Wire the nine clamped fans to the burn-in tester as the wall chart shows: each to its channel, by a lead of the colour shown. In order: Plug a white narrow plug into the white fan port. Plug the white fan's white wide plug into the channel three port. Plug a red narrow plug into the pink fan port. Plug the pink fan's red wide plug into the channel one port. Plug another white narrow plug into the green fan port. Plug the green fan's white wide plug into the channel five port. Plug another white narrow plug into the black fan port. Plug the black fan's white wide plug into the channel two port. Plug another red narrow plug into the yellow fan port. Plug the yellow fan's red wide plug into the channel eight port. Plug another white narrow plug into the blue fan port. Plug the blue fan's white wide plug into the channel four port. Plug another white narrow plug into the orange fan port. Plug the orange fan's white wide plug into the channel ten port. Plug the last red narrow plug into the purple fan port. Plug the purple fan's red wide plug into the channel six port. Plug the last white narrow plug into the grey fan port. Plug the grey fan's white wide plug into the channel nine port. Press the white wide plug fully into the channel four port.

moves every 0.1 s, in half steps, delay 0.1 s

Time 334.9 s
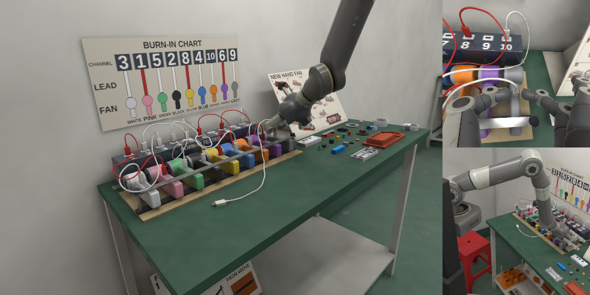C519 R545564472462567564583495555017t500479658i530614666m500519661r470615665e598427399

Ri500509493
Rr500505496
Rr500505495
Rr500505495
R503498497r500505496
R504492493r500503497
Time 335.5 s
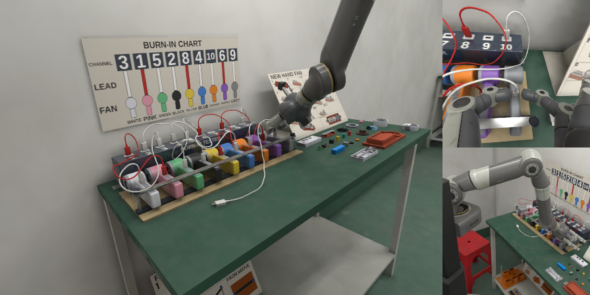C519 R545564472462567564583495555017t500479658i530624657m500519660r470620661e598427400

R507484485r500505496
R514472478r500502498
R514466468497502500500t500493500m500507500
R509464458492508504500t500485500m500515500
R501466449485512506500t500484502m500516502
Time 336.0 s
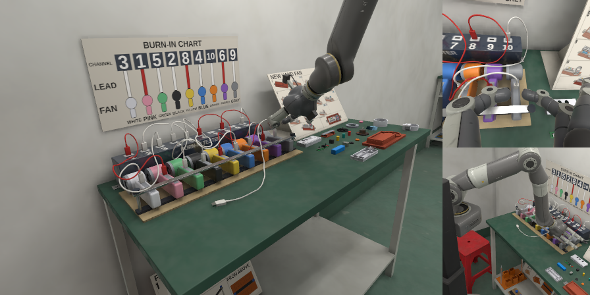C519 R548558465463567564584496554023t500476658i530625657m500522660r470625657e600421397

R494468442478518508500e487444466
R488472437474522509500t500494502e483446465
R483476436471522510500e484450466
R481480439471522510500e482456466
R480484444474524509500t500499501e475464468
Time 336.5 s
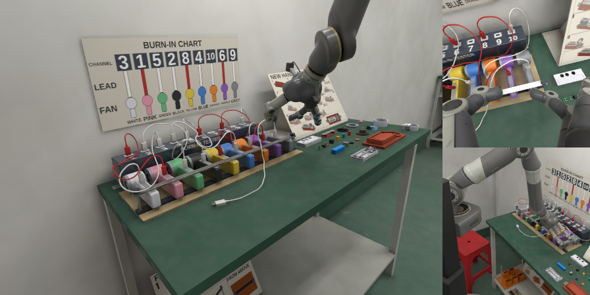C519 R546550449468578554592514536050t500462660i530625657m500536662r470625657e598406388

R476490445474524509500
R470494449474524506500
R468500452474526506500
R465504455475526505500
R462508458475526505500
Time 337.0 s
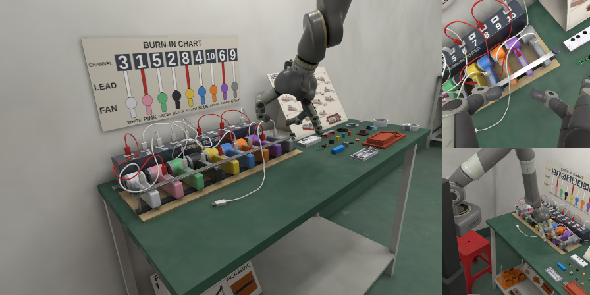C519 R538549434473587541596527507051t500462661i530625657m500536662r470625657e590398380

R462508458478528505500
R462508458478528505500
R461508459475526505500
R463508461475526505500
R464508459478526505500
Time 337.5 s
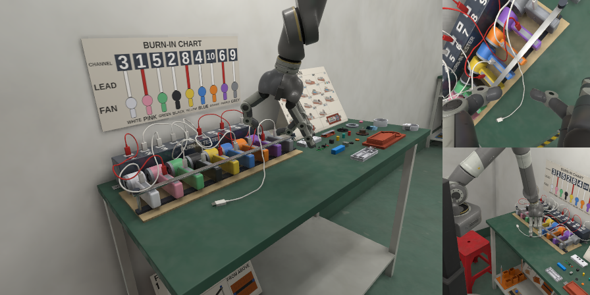C519 R528551422477594527592530475051t500462661i530625657m500536662r470625657e574397373

R462508458478526505500
R464510456478528505500
R464510459478528505500t500507497m500493498
R465510460475526505500t500513497m500488498
R465510457475526505500
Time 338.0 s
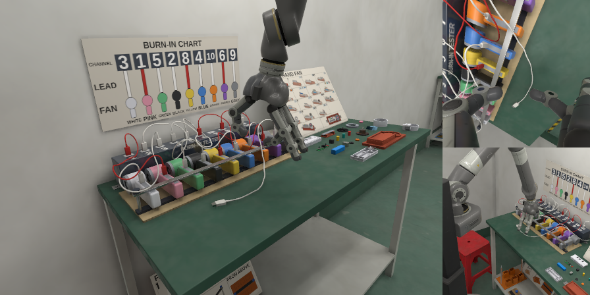C519 R518554410477597512580526445045t500464659i530625657m500533661r470625657e559398365

R464510459476526506500m500494499e478512495
R464512459478526505500t500506500m500494500e484514500
R468516460478526505500t500501500m500498499e480518502
R468522460478524505500t500503498i500497502m500494497r500496504e476522503
R467530462477522502500t500502500i500500499m500498500r500501500e475530508
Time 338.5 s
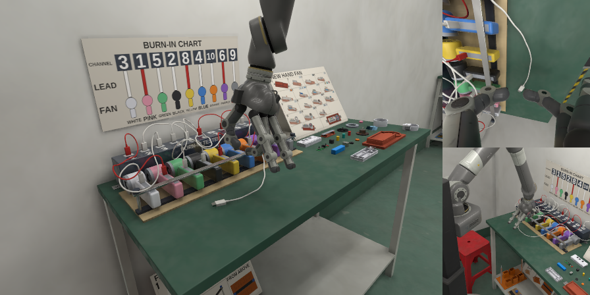C519 R508557398473596496561514422024t500475658i530624657m500522660r470625657e552402362

R469540466479522500500t500501499i500499501m500495499r500498501
R472546468480520499500t500499501i500502498m500500502r500501499
R475550468480518499500t500501499i500500501m500497499r500501499
R475552471481518497500t500501501i500501499m500502501
R479548475484514497500r500504496
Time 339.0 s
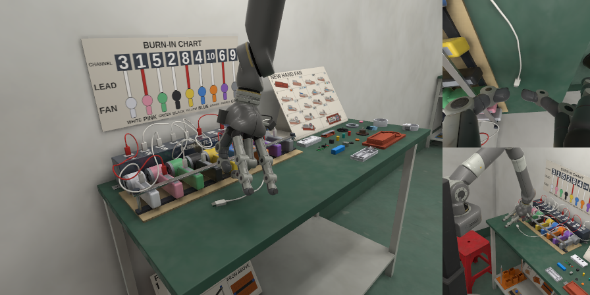C519 R500570388472595483544496410019t500476657i530624657m500519659r470621660e543413365

R486534483488510498500m500502501
R492518491494506500500r500504496
R497506497r500503497
hold
R501500498500500500500
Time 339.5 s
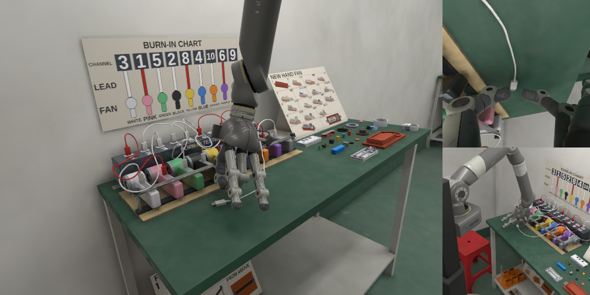C519 R497576385472593478538489408020t500477658i530625657m500520660r470621660e539421366

hold
R500502500r500503497
R499506502
R500512500
R500522500498498499500r500503497
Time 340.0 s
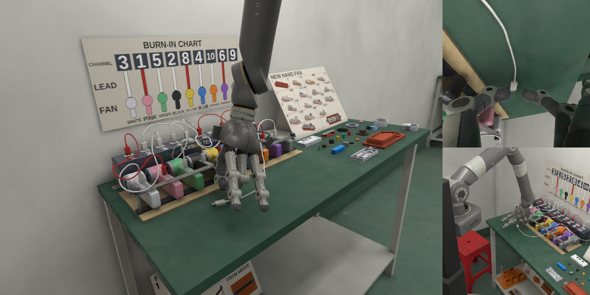C519 R497577385472593478538489408020t500477658i530625657m500520660r470620661e539422366

R500526500
R500526500500498500500r500503497
R500520500r500506495
R501516498
R500510500r500507493
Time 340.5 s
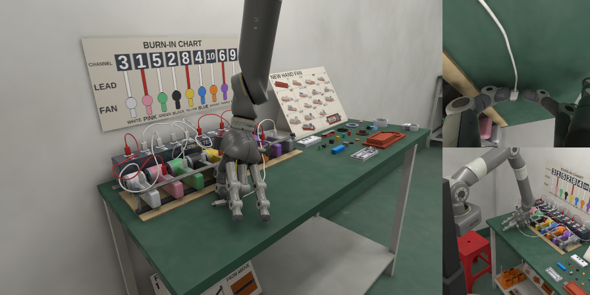C519 R497583385473593477539488409020t500477658i530625657m500520660r470620661e537428368

R500508500r500503497
R501508498r500502498
Rr500504496
Rt500503501m500495500r500503497
hold
Rm500495500
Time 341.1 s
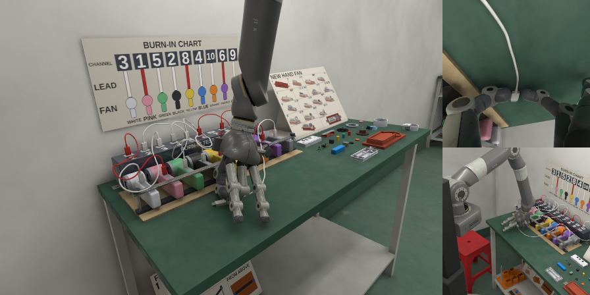C519 R497584385473594477539489409017t500479657i530625657m500520660r470622660e537428369

Rt500503501m500495500
Rm500495500
Rt500502501m500495500
Rt500499501i500499501m500498499
Rt500501500i500495505m500495497r500501499
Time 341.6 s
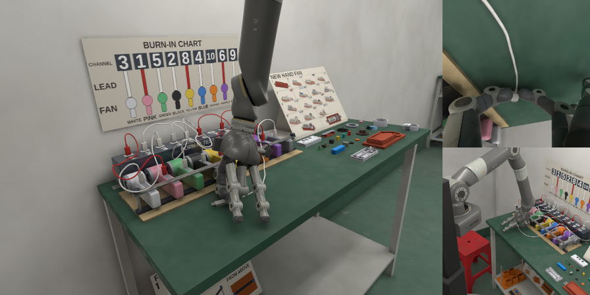C519 R497584385473594477539489409008t500482657i530625657m500514661r470621661e537428369

Rt500501499i500493506m500494496r500496503
R503504497t500503499i500493506m500493496r500493506
R503498497i500492506r500493505
R501492498i500492506r500495503
R500484500t500503499i500492506m500495497r500496502
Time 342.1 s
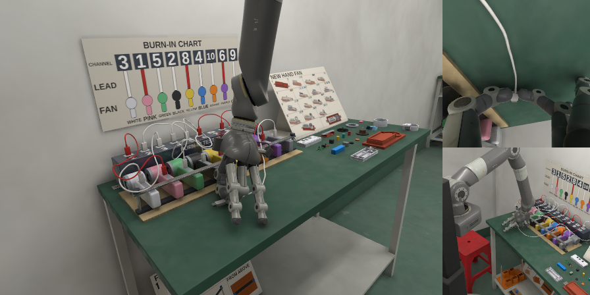C519 R497584385473593477539489409008t500481657i530616664m500513660r470612668e537428369

R500476500t500502499i500492505m500497498r500495503
R500476500i500496502m500497499
R501482498i500499500r500498501
R500488500i500501499r500501499
hold
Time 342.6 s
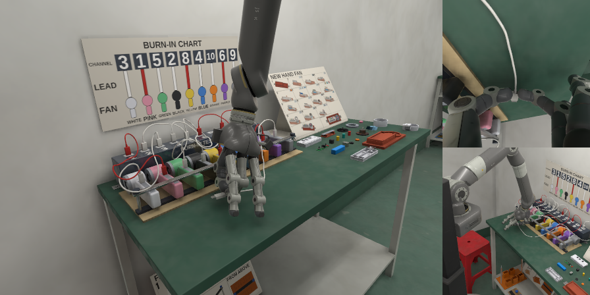C519 R497578384473593477539489409008t500481657i530608669m500513660r470606671e538424367

Ri500501499r500503498
hold
hold
R499488504503496500500t500503499i500502499m500496498r500501499
R497474510509492502500t500504498i500496502m500494497r500496502
R494452519516488503500i500493504r500492505
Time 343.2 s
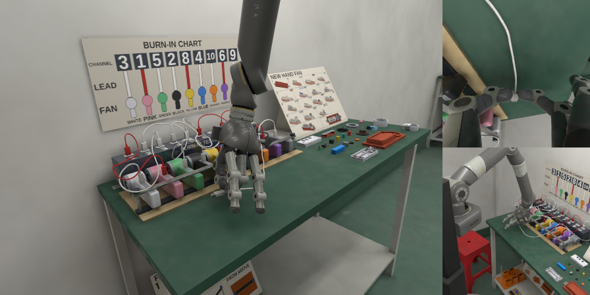C519 R497576385473594478541490409008t500481657i530610668m500513660r470609669e538423366

R494432526523482504500t500505498i500492505m500493497r500492505e519440471
R491420529526480504500i500494504m500492496r500492504e524432465
R491418529527480505500t500506497i500493504m500491495r500494503
R491418532529478503500t500507496i500493503m500489494r500495502
R492420535529478503500t500508496m500488493r500497502
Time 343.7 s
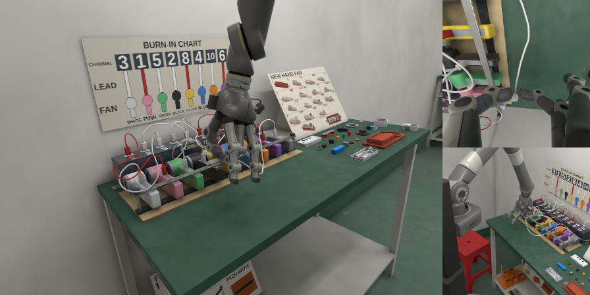C519 R495556393471596495556513418008t500481658i530599674m500513661r470598675e544407358

R493426536527478502500t500509495i500497501m500487492r500497501
R498434540528480500500t500510495m500485492
R499442544528480500500
R502450547528480498500
R507458553528480495500m500485491
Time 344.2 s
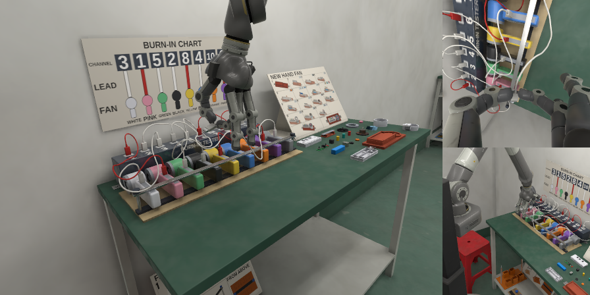C519 R494538405469594515571533438008t500482658i530595676m500513661r470594676e551394349

R509466557528480495500
R511476562528480495500
R517484564529482493500
R520488566531482492500
R518492568531482492500
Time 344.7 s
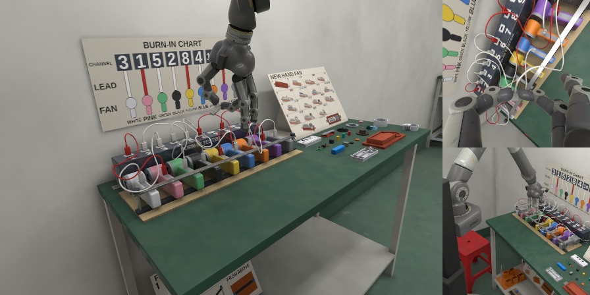C519 R497530422470589534583542464008t500482658i530595676m500513661r470594676e554391349

R520494569531482492500
R520494569529482490500
R520492569528482492500
R520492569529480493500
R521494571531480492500e523516543
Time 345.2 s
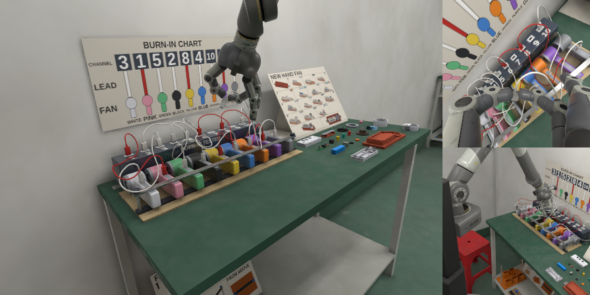C519 R502528442469579552591541492008t500482658i530595676m500513661r470594676e559393358

R521494571531482492500m500483490
R517496567529482493500
R517502564528482492500
R515508565529482490500
R511514562529480490500
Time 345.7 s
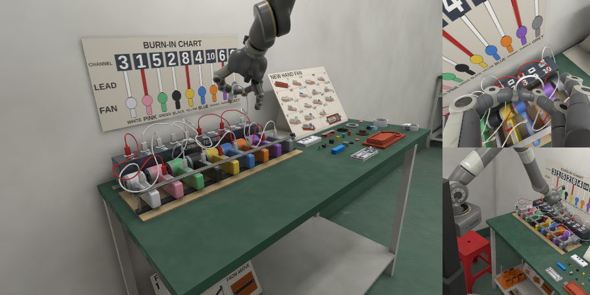C519 R508527462464566566593531519008t500482658i530595676m500513661r470594676e564399370

R506520558528480492500
R506526555529480493500
R503532552531480492500
R499540551529480490500
R496544549526480491500
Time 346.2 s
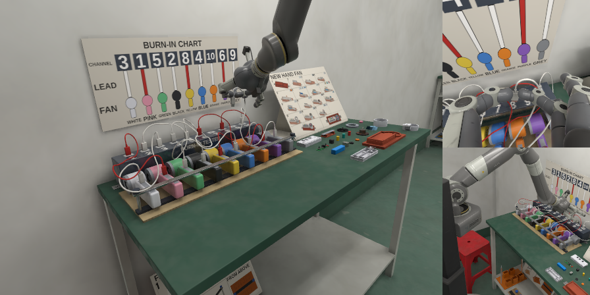C519 R509533478456550575589513544008t500482658i530595676m500513661r470595676e566412382

R495546546526480491500
R497544544526482491500e493576533
R496542536522484492500e494570526
R495538525517488496500e498562521
R500534516510492498500e500548516
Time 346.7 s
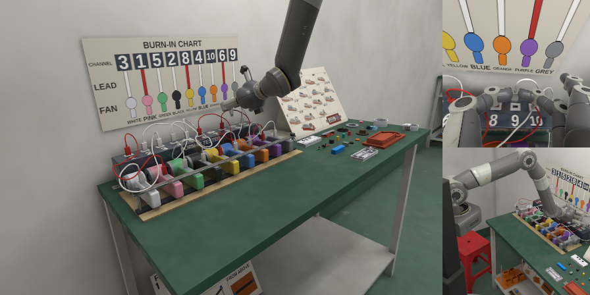C519 R507545490446537576580494559008t500482658i530595676m500513661r470594676e565432392

R501528508
R500522503503500500500t500509496i500499501m500485492
R501518498t500506497m500490494r500499501
R500510500t500505497m500491495
R500506500
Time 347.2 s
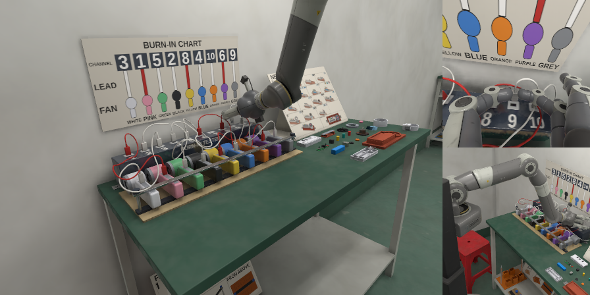C519 R507551491445534576579491561008t500482659i530594676m500513661r470594676e565441395

hold
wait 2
R501500498
R501504498
R501508498
R500512497
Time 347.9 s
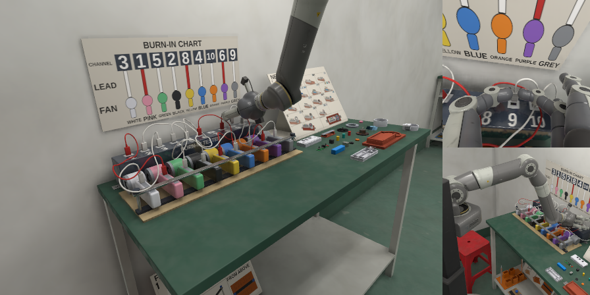C519 R507552491445534576579491561008t500482659i530594677m500513661r470594677e565442395

R500512497
R501510498
R502506501
R500504500
R500504500
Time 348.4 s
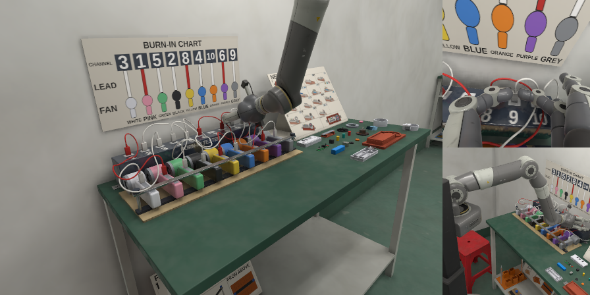C519 R507555491445534576579491561008t500481659i530594677m500513661r470594677e565444395

Rt500507497m500490495r500501499
Rt500508496m500488493
Rm500487493
Rt500510494i500501499m500484490r500501500
R500502500497500497500t500513492m500480487
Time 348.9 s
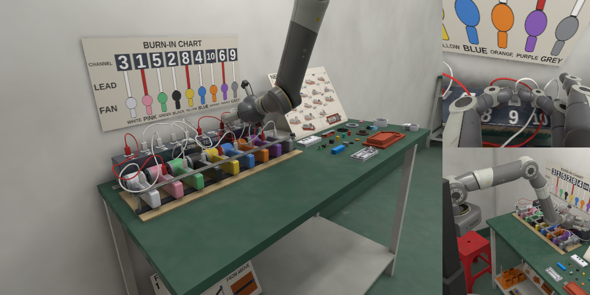C519 R507555491445534576579491561008t500482659i530594677m500513661r470594676e565444395

R500502500491500495500m500479487
R500502500485502490500t500512493m500481488r500499500
R500500500482502484500t500509495i500499501m500487492r500498501
R499500502479502482500t500507496i500498501m500488494
R497500503474502481500i500499501m500489494
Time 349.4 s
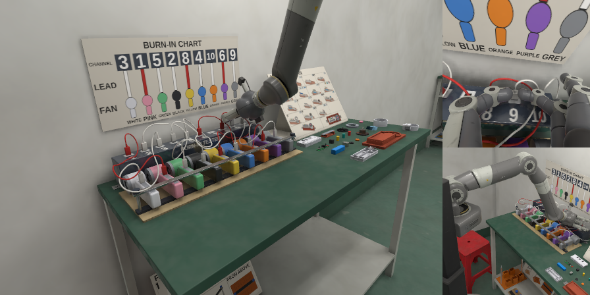C519 R507555491449548572579492561008t500482659i530595676m500513661r470594677e563439393

R499500504474502481500
R500500503476502479500r500501499
R500500503476504479500t500508496m500487493
R499502504476504482500m500488494
R500504503477502483500t500507496m500489494
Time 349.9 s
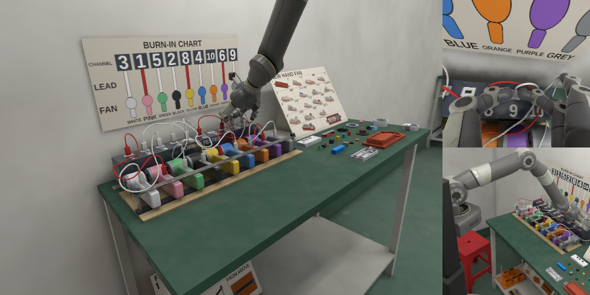C519 R507555491462571559579491561008t500481659i530594677m500513661r470594676e564433392

R502506501482502484500t500508496m500487493
R500512503489502491500t500510495m500485492
R499518502494500498500t500511494m500483490
R502524501t500512493m500482489
R503526500498500499500t500513493m500480488
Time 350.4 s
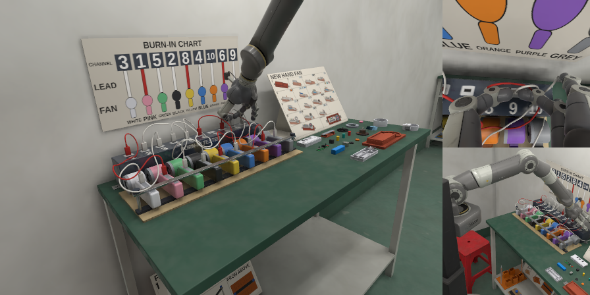C519 R507556492469581551579492561008t500482658i530594677m500513661r470594676e568435394

R503528500m500479487
R502526501
R502522501t500514492
hold
hold
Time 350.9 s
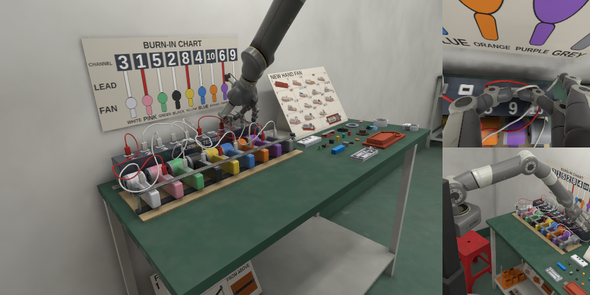C519 R507558492469581550579492561008t500482658i530594677m500513661r470595676e568437395

R500518500
R500516500
R500510500
R500506500
R500500500
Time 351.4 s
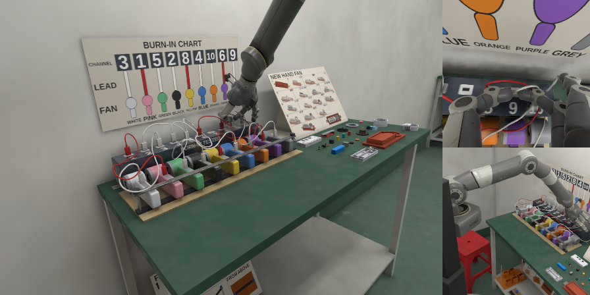C519 R507557492470581550579492561008t500482658i530594677m500513661r470595676e568436395

R500496500
R500494500
R498494499t500510494m500484490r500499501
Rt500511494m500482489
Rt500513493m500480488
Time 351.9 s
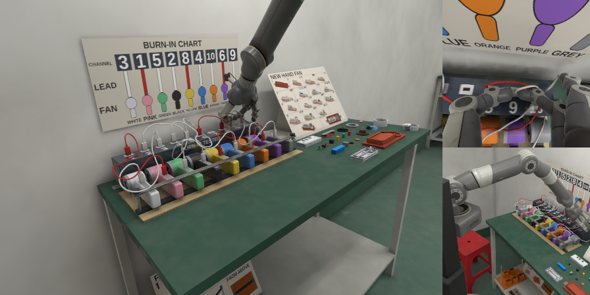C519 R507557491470581550579492561007t500482659i530594677m500513662r470594676e568435394

R500496500t500514492m500479486
hold
Ri500501499m500479486r500501499
Rt500510494i500508496m500484490r500509496
R501498498t500504497i500517491m500496495r500517491
Rt500499499i500522487m500504498r500522487
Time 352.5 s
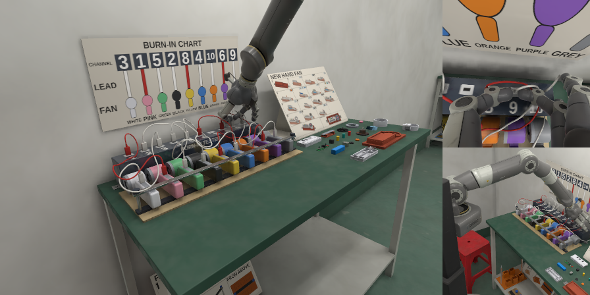C519 R507557491470581550579491561007t500482659i530598675m500513662r470598675e568435394

Ri500519487m500505498r500518488
Rt500498499i500515489m500505499r500515488
Ri500510492m500503500r500510492
R498502499t500499500
Rm500500501
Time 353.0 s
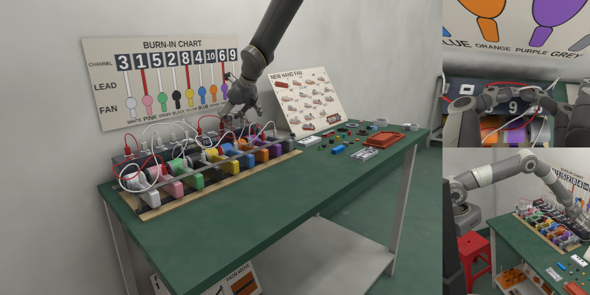C519 R507557491470581550579491561014t500480658i530624658m500518660r470624658e568435394

R498502499
hold
hold
hold
R502494494
R506486490
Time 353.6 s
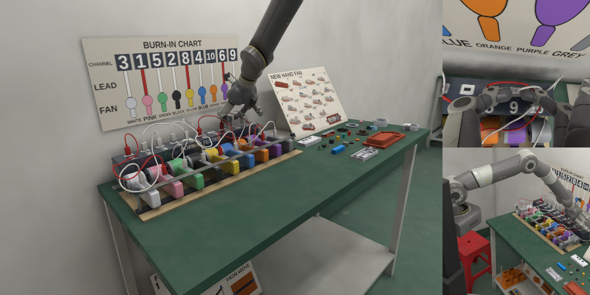C519 R507557491470581550579491561014t500480658i530625657m500518660r470625657e568435394

R510470485
R516460482
R531456482
R547456488
R565460497
